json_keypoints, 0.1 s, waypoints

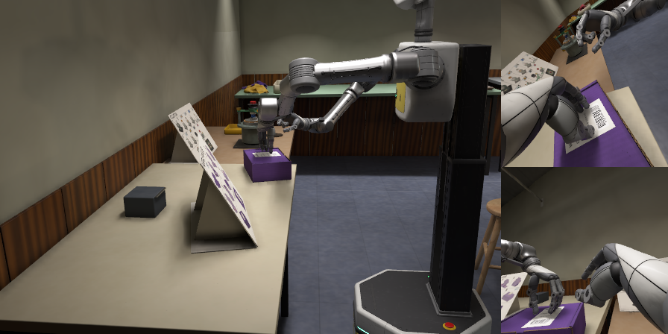R 609 -297 949, 43 85 -30, 68 -9 73, 12, tips 15 31 134, 16 71 135, 7 47 80, -11 44 71. L 650 -128 884, -6 -3 -100, -35 94 -1, 36, tips 14 -25 134, 24 -77 135, 6 -77 135, -11 -78 132. Base. Camera 393 1890 1385, 16 -95 -28, -99 -16 -3
{"right": {"points": [557.4, -399.2, 985.0, 598.0, -295.5, 937.6, 619.8, -298.4, 960.9], "thumb": [15.3, 30.7, 134.4], "index": [16.1, 71.2, 135.3], "middle": [6.9, 46.6, 79.8], "ring": [-10.6, 43.7, 70.8]}, "left": {"points": [657.6, -123.7, 1003.5, 640.3, -101.5, 883.6, 659.7, -153.9, 884.1], "thumb": [14.4, -24.9, 133.9], "index": [24.5, -77.0, 135.2], "middle": [6.5, -77.1, 135.4], "ring": [-11.5, -77.6, 131.5]}, "base": [0.0, 0.0, 0.000]}

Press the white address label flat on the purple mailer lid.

{"right": {"points": [558.6, -398.6, 984.7, 599.0, -294.9, 937.0, 621.2, -297.8, 960.7], "thumb": [15.4, 30.2, 134.6], "index": [15.9, 70.7, 135.3], "middle": [6.8, 46.8, 80.1], "ring": [-10.6, 43.7, 70.9]}, "left": {"points": [656.6, -125.1, 988.9, 637.9, -102.7, 869.2, 658.0, -155.1, 869.4], "thumb": [14.6, -24.3, 134.5], "index": [25.0, -76.6, 135.2], "middle": [6.3, -76.5, 135.2], "ring": [-11.5, -78.5, 131.5]}, "base": [-0.7, -0.6, -0.001]}
